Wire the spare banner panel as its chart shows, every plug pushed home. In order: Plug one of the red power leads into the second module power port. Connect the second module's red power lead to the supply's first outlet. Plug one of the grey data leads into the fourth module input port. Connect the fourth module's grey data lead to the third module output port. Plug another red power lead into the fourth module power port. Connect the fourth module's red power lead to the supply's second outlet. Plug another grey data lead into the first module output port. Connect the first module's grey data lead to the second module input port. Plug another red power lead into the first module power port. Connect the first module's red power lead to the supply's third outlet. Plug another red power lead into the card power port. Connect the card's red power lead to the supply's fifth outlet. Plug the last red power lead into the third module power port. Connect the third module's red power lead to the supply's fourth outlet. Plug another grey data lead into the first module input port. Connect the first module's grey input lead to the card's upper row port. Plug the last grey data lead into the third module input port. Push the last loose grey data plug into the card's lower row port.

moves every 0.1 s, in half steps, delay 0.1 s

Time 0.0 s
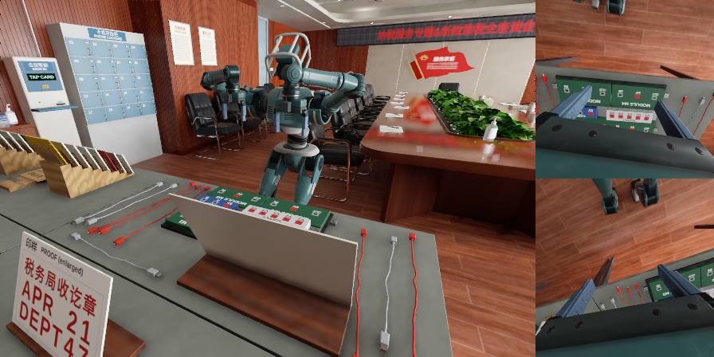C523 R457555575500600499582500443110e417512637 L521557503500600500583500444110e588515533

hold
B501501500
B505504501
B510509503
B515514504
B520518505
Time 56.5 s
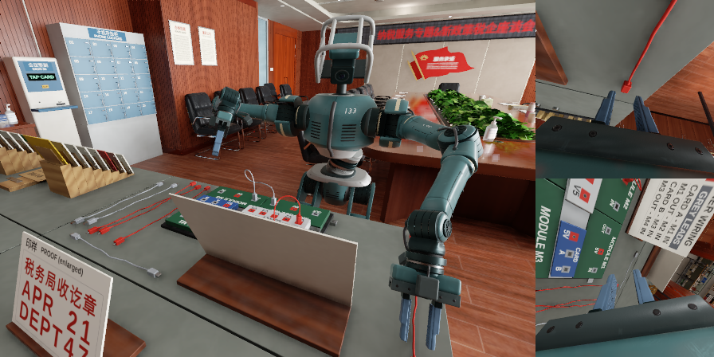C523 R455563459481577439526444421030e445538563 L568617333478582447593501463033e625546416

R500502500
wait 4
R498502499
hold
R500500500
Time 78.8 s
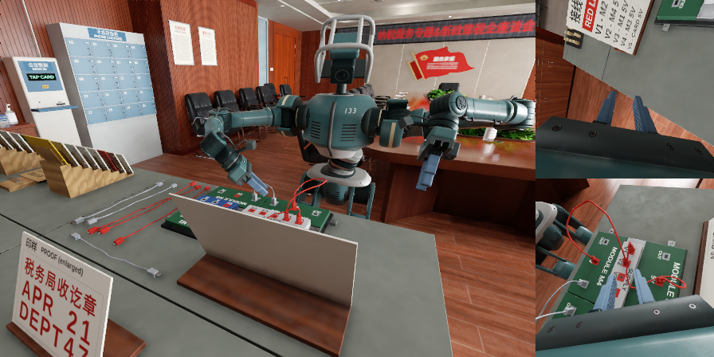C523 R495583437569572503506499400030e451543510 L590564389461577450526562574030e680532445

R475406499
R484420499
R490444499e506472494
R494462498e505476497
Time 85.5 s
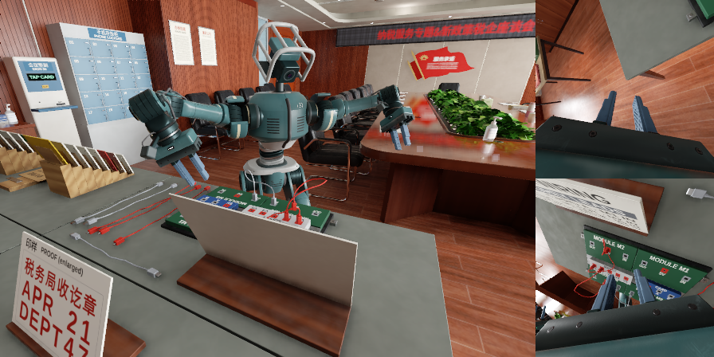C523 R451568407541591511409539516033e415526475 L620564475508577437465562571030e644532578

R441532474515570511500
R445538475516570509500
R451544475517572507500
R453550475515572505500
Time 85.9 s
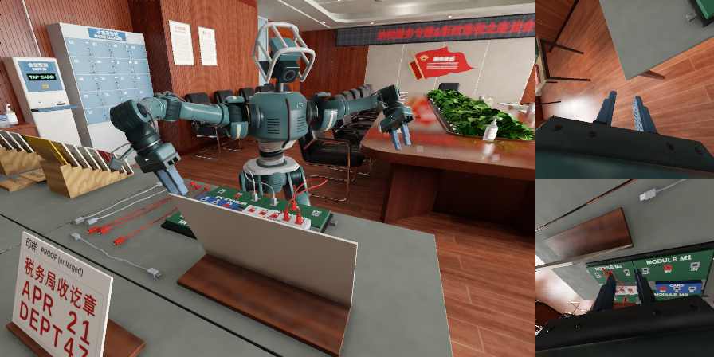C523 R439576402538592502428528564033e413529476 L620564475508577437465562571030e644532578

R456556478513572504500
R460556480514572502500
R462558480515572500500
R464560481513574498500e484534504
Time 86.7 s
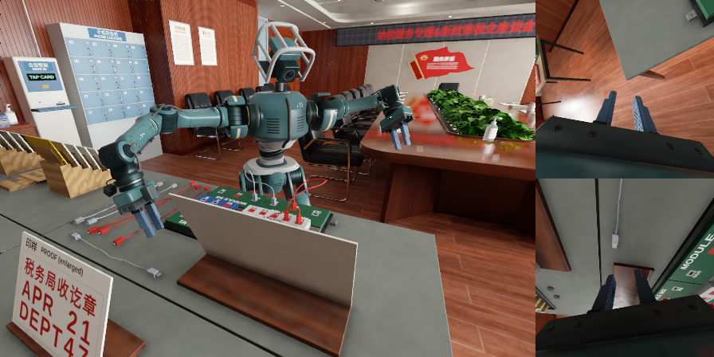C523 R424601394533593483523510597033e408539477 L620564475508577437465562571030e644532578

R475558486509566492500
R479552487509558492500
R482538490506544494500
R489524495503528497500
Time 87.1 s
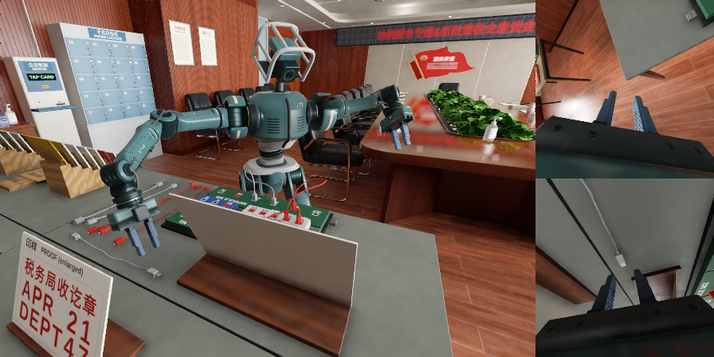C523 R419612391529592476561502580033e408543477 L620564475508577437465562571030e644532578

R494512498502514499500
hold
hold
hold
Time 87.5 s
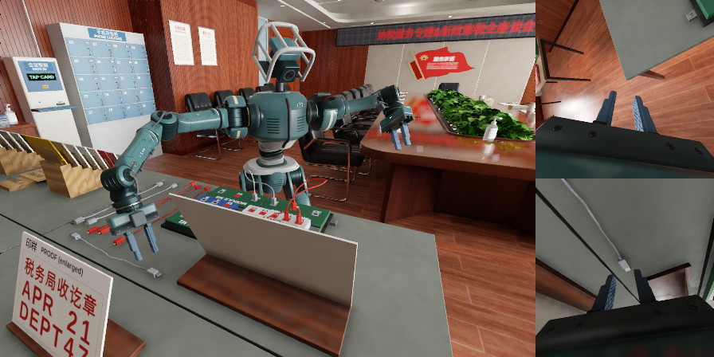C523 R418613391528593475565500576033e408543477 L620564475508577437465562571030e644532578

hold
hold
R502498499
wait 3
R501506498495500494500
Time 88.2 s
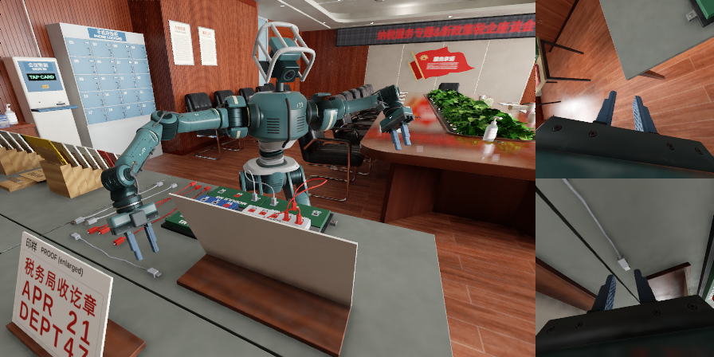C523 R419613391528593475565500576033e408543477 L620564475508577437465562571030e644532578

R503514497489498488500
R506526495482496478500
R509532492477496472500
R507536492474496469500
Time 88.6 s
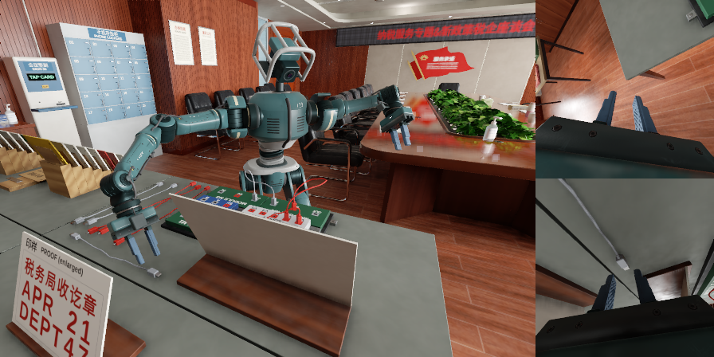C523 R420619389544582464563500577033e405548479 L620564475508577437465562571030e644532578

R507534492476496470500
R502530494482496478500
R503526497489498488500
R501518498494500494500
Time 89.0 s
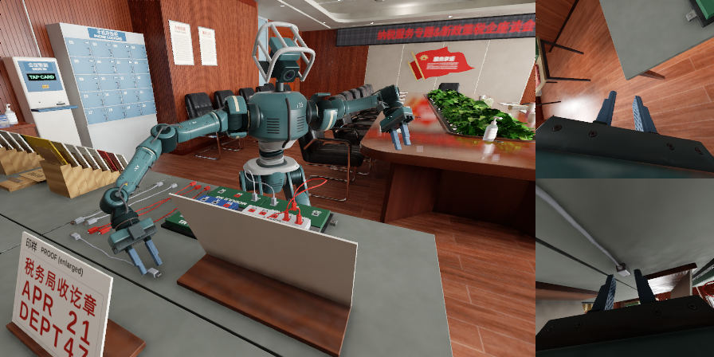C523 R421624388555571456562500579033e405557480 L620564475508577437465562571030e644532578

R500512500499500498467
R500506500500500500500
hold
hold
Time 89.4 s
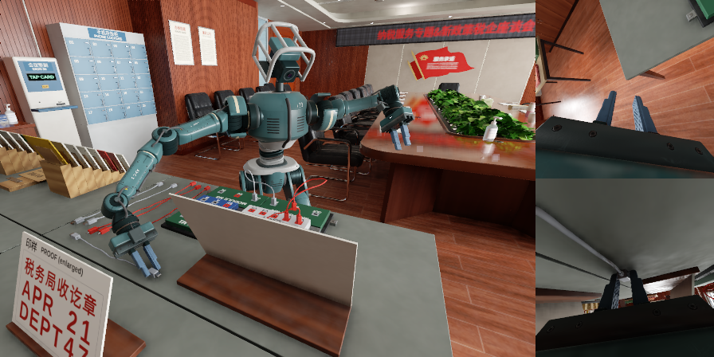C523 R421626388556570455562501578015e406558480 L620564475508577437465562571030e644532578

hold
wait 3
R500492500
R500482500
R501464502
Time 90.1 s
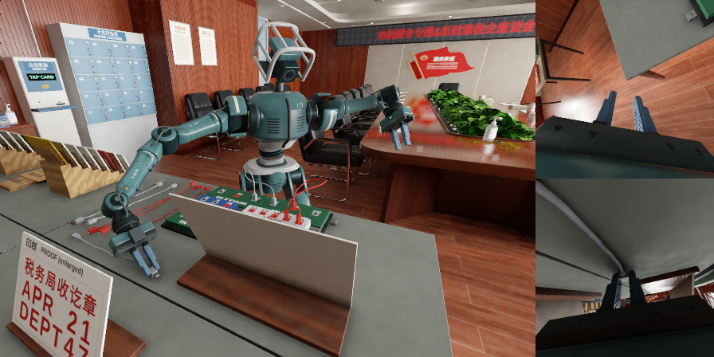C523 R421624388556570455562501578015e405557480 L620564475508577437465562571030e644532578

R501446502
R503426503
R503412505
R504402507
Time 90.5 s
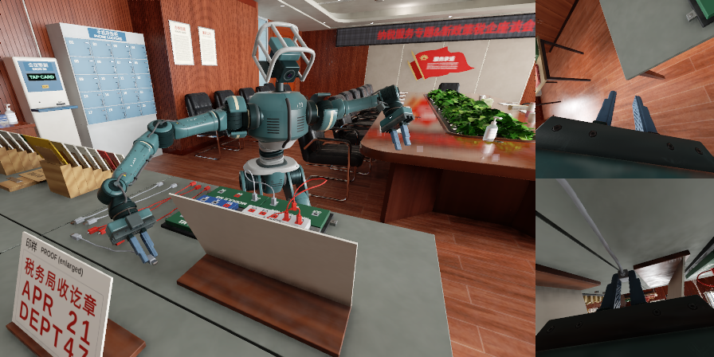C523 R421610389555570455562501578015e400550485 L620564475508577437465562571030e644532578

R504398507
R504398507
R504402507500498500500
R507408511497496503500
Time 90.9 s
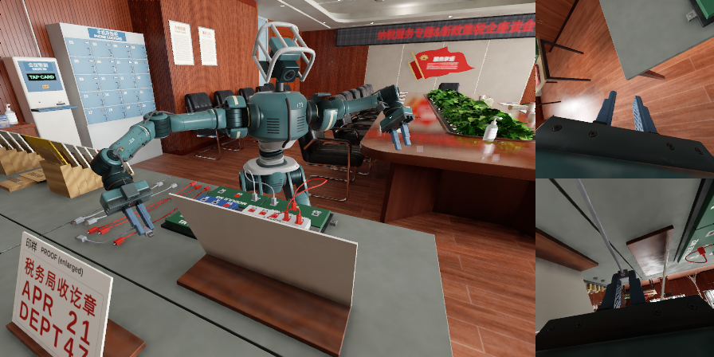C523 R422589391555570456562501579015e396544490 L620564475508577437465562571030e644532578

R514420515493494510500
R525440527485488521500
R535460536478480533500
R542482546472474544500
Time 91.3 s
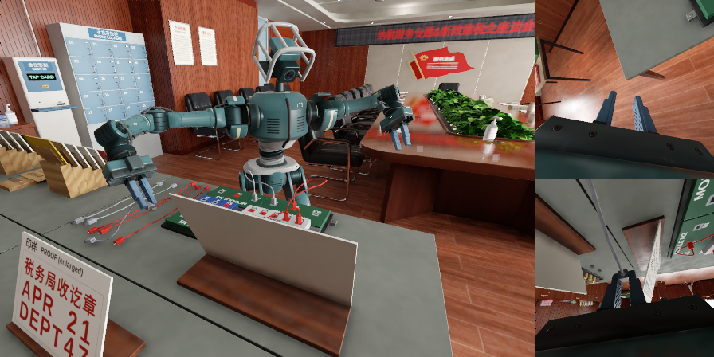C523 R428575397547574452551522583015e392542496 L620564475508577437465562571030e644532578

R549496552470470551500
R552502557468466557500
R552502557472464558500
R552502557478464560500
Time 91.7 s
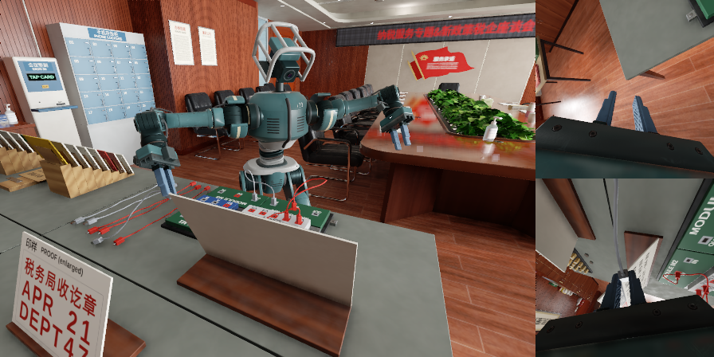C523 R437575408530578445520552583015e388545505 L620564475508577437465562571030e644532578

R552504557480464561500
R552508557483464562500
R550512557487466563500
R546522554491466564500
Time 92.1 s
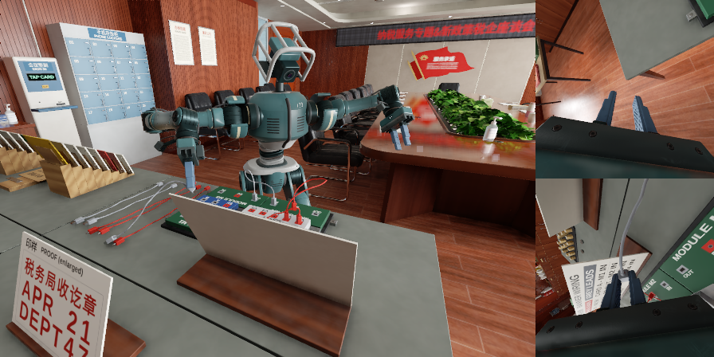C523 R449577421506579438468560573015e388545504 L620564475508577437465562571030e644532578

R543530551493464565500
R538538547499464565500e527480452
R535540542502466563500e534474443
R529540536504468564500
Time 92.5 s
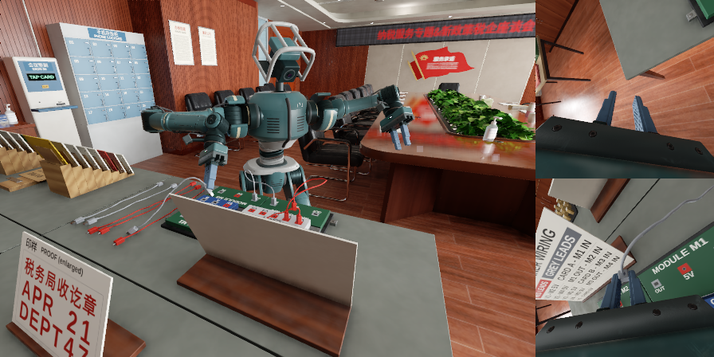C523 R456584430488576437431540561015e393541494 L620564475508577437465562571030e644531578

R524540532506470562500
R518548524510476551500
R513558519509480540500
R507570511505488525500
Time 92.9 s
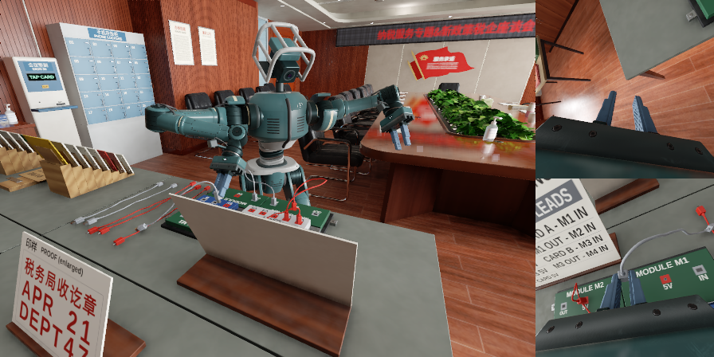C523 R460594435471571436412506547015e403539482 L620564475508577437465562571030e644532578

R504578507502494513500
R501574502e519520479
R500562500e517518484
R500542500e509508490
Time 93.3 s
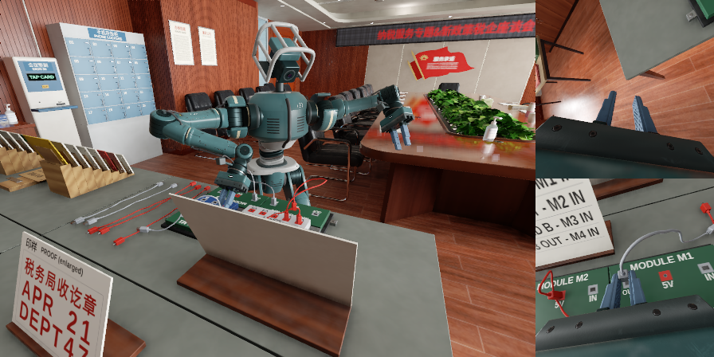C523 R460609436468570436411500545015e408543477 L620564475508577437465562571030e644532578

R499524502e506506495
R500510500
hold
hold
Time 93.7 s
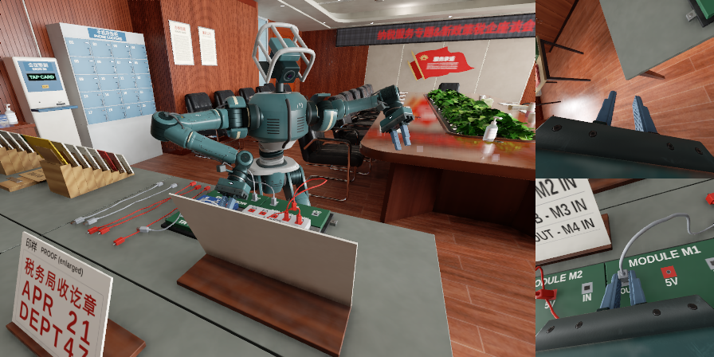C523 R460612436469570436411501545015e409544476 L620564475508577437465562571030e644532578

hold
R500502500
R502504499502500501500
R502506499
R501508498
R500510500
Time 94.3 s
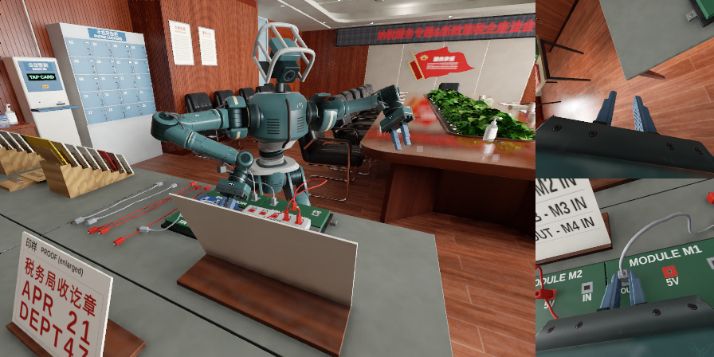C523 R461613435468571437411500545015e410544475 L620564475508577437465562571030e644532578

R500512500
R500512500
R500510500
R499510502501500498500
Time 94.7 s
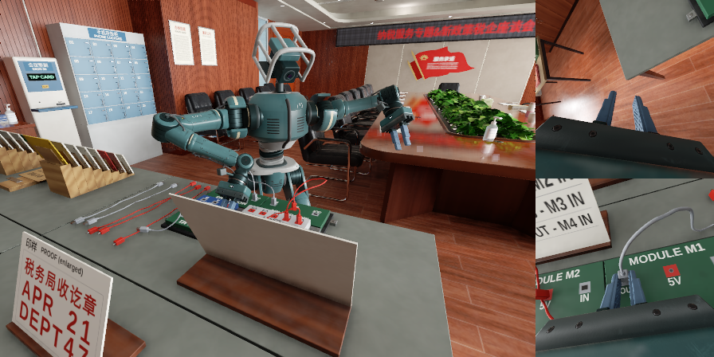C523 R461615435468570437411500545015e410545475 L620564475508577437465562571030e644532578

R499514502
R499516502
R501516502
R500518500
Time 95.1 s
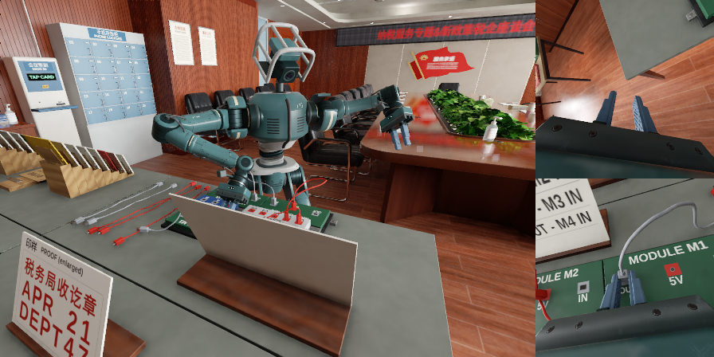C523 R461617435468570436411501545015e410546475 L620564475508577437465562571030e644532578

R500520500
R499522502
R499522502
R499524502
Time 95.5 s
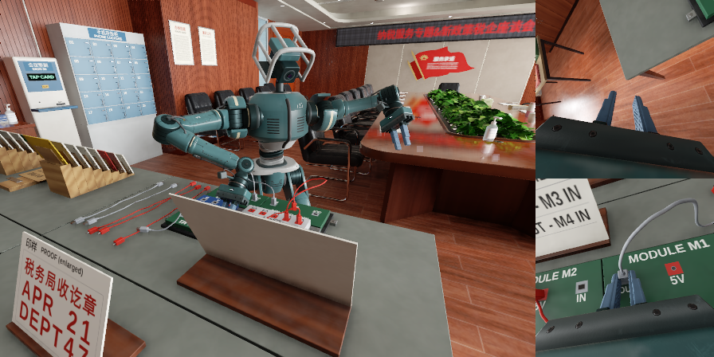C523 R461618435468569435411501545015e411547474 L620564475508577437465562570030e644532578

hold
hold
R499512502
R499504502507500498515
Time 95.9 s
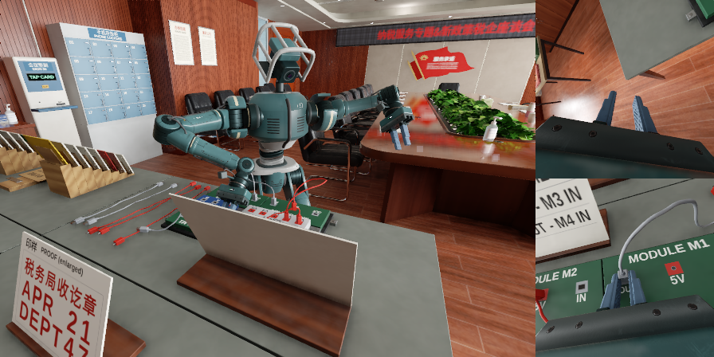C523 R461618435468569435411501545015e411547474 L620564475508577437465562570030e644532578

R499502502
hold
R500496500
hold
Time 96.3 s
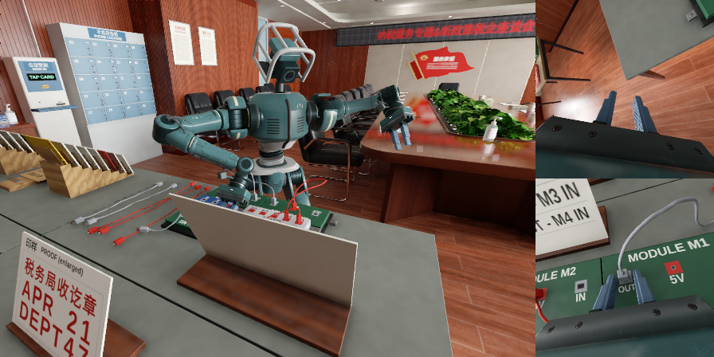C523 R461618436468571437411500545030e411547475 L620564475508577437465562571030e644532578

R503490505
R506480514
R513460525
R518440531e498472499
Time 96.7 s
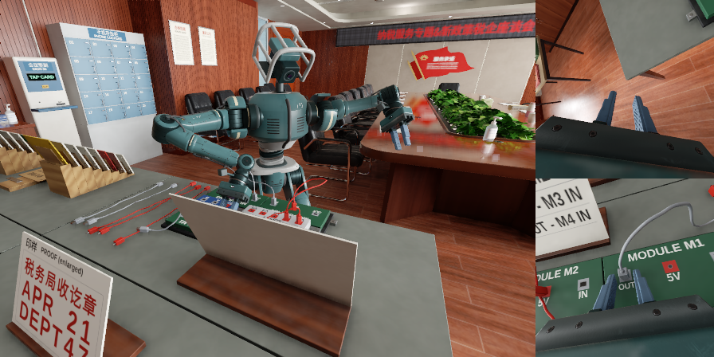C523 R462613438468571437411500545030e410545475 L620564475508577437465562571030e644532578

R518416531
R516400522501498498500
R516396503503490490500
R518392482503482482500
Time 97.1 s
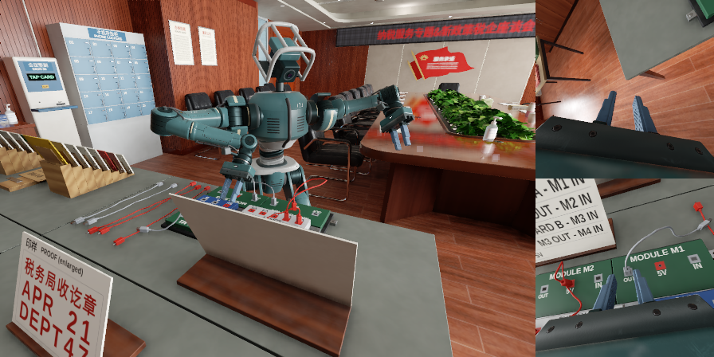C523 R466591442475573437409504541030e407538478 L620564475508577437465562571030e644531578

R522396461507470471500
R530402449510460461500
R531410445508456459500
R531418447506460460500
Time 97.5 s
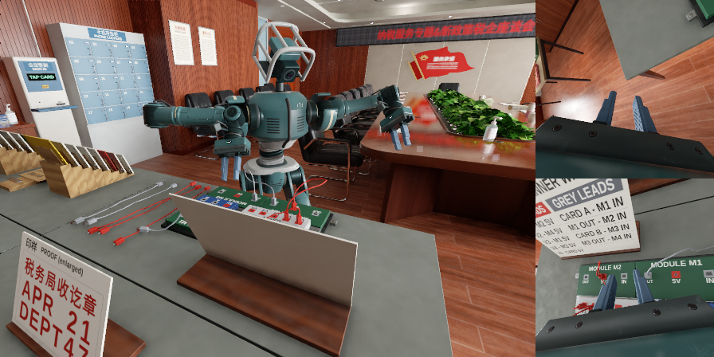C523 R471573434507579439405524519030e396537491 L620564475508577437465562571030e644532578

R523438459503470470500
R516460474502480480500
R507482490501490490500
R501494496499496496500
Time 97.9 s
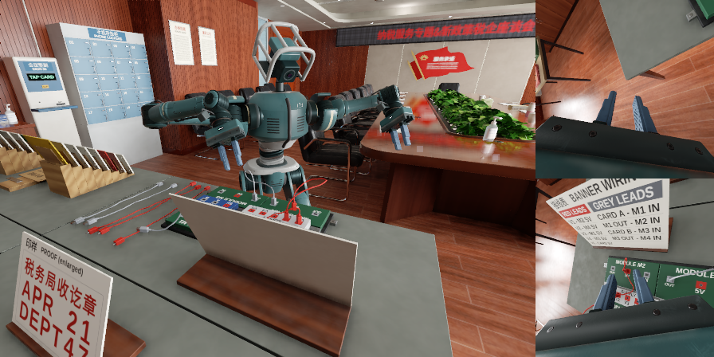C523 R475563428530577444408539504030e394538494 L620564475508577437465562571030e644531578

hold
hold
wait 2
R500504500
hold
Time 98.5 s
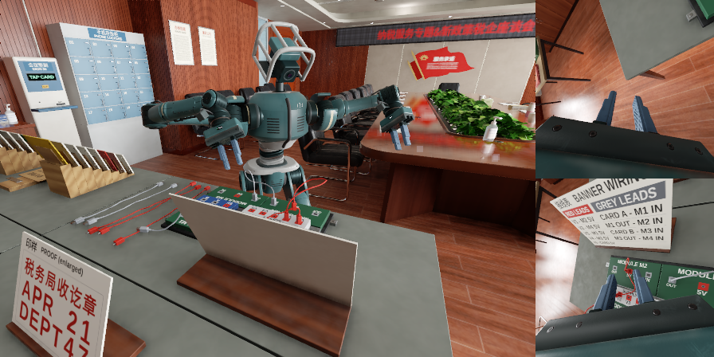C523 R475563428530576443408539504030e394538494 L620564475508577437465562571030e644531578

hold
R499502502
hold
R500500500
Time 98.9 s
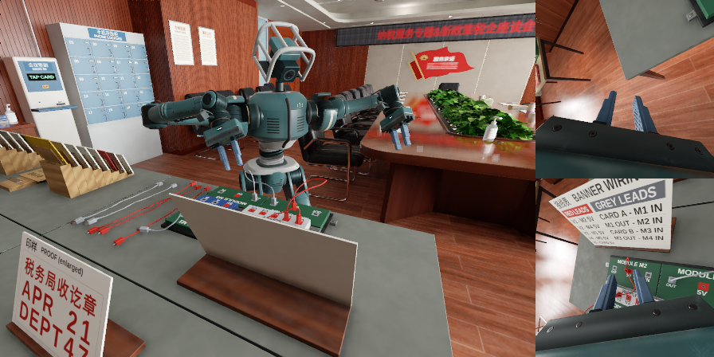C523 R475564428530577443408539504030e394538494 L620564475508577437465562571030e644531578

B500500497
B500499490
B501497478
B501495466
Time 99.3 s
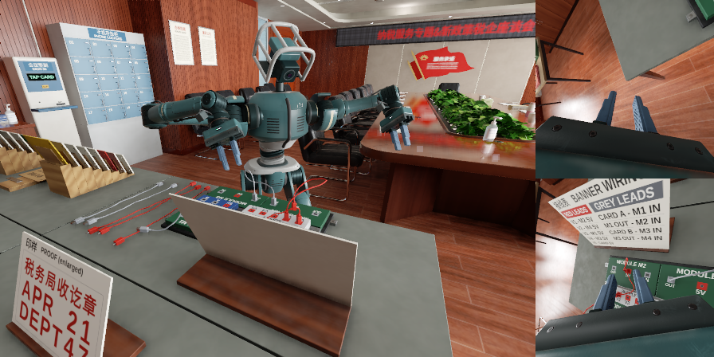C523 R472564428529577443408539506030e391538497 L618564473507577437466562571030e644532574

B501493455
B501492445
B501491436
B502490430
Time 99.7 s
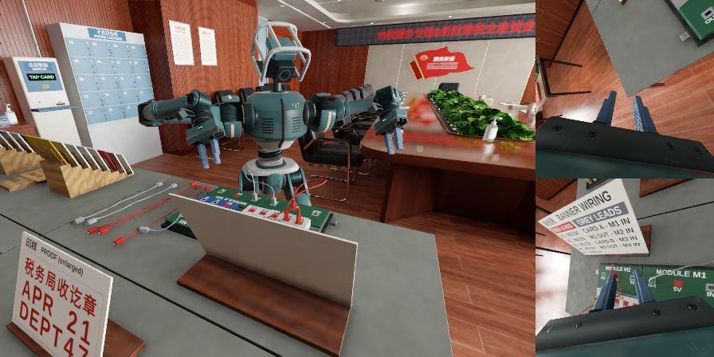C523 R451564434521577439410539519030e380538515 L601564457498577436477562575030e641531552

B502490425
B502489420
B501489419
B501488419
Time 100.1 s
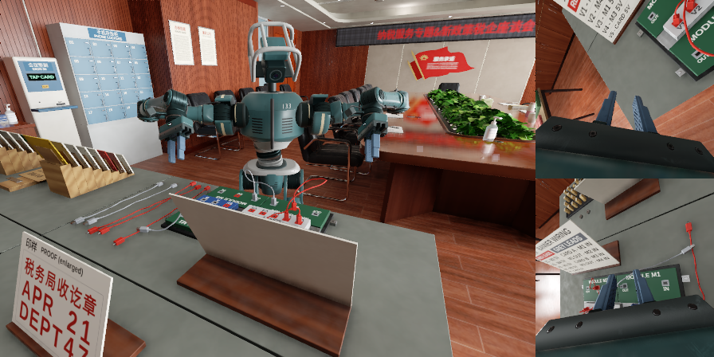C523 R419564448507577436416539538030e368538544 L571564438484577438494562579030e631531520

B501489421
B502489424
B502490430
B501491437
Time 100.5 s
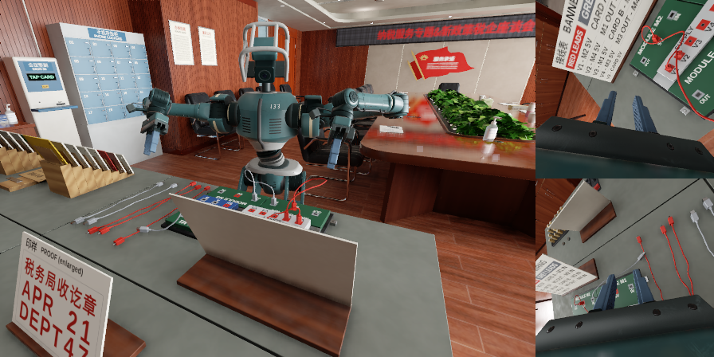C523 R388564472491576436428539558030e362538574 L533564424469577444514562578030e614531493

B501493446
B501494454
B501495466
B500497478
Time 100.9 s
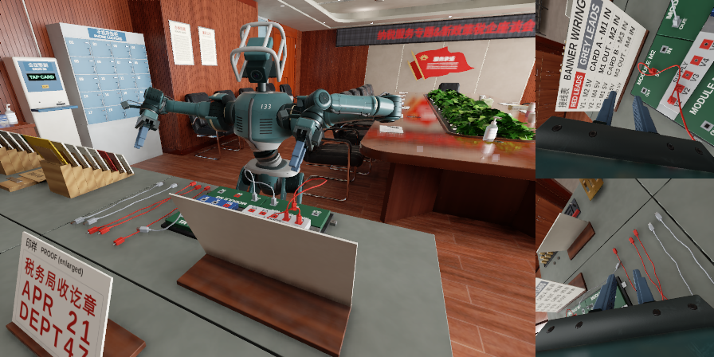C523 R375564488483576438436540566030e363538593 L513564422463577449524562575030e600531478

B500499490
hold
hold
hold
